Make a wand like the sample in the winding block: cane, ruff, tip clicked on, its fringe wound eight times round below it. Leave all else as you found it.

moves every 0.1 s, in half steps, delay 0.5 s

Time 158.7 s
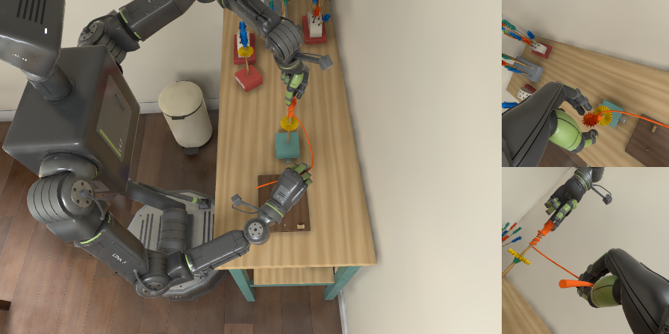C561 R519716369557544570528410534000t515543624i523549625m506548625r490543556l478542551e418724297 L514688412480594472445465424033t515477624i524429625m506428625r490459562l479460556e458630461

L497498495498606500500e501520506
L495498495498606498500
L493500496498606498500
L493506496500604500500
R498498500 L493512496500606500500
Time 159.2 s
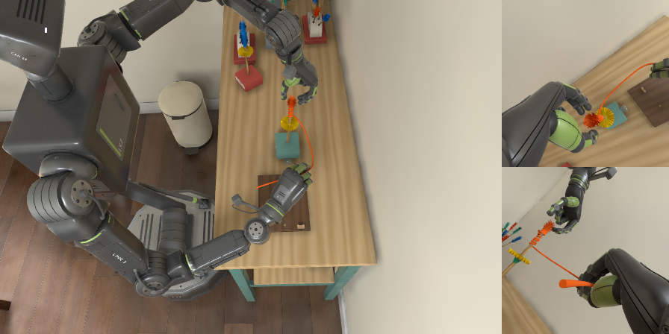C561 R519716369557544570528410534000t515543624i523549625m506548625r490543556l478542551e418723297 L514688411465594502406465505034t515477624i524429625m506428625r490460566l479461559e456635468

L492508498500606500500t500495500i500502500m500502500e515518475
L494502501500598500500t500496500i500504500m500505500e514510472
L494498501498562500500t500497500m500503500
L494500501t500495499i499503500m500503499r500500499l500500499
Lt499497500i500504500m500504500r500500501l501500500
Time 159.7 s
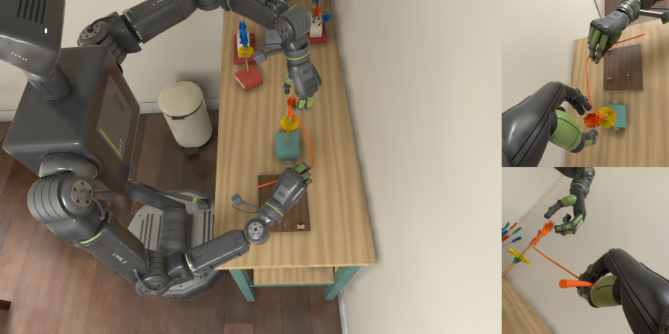C561 R519716369557544570528410534000t515543624i523549625m506548625r490543556l478542551e418724297 L514689411480594528446466577034t515477624i524429625m506428625r490460566l479461559e457641468

R498498502 L497500504t499497500i500504500m500504500
R494498509 L495500505502488500500t500498501i500504500m500504501r500500501l500500501
R489496516 L493500507502472500500t500497500i500505500m500505500
R488496520 L494498507500442498500t500496500
R490496518 L497496505500412498500t501494498i500502499m500502498r500500499l500500499e484486527
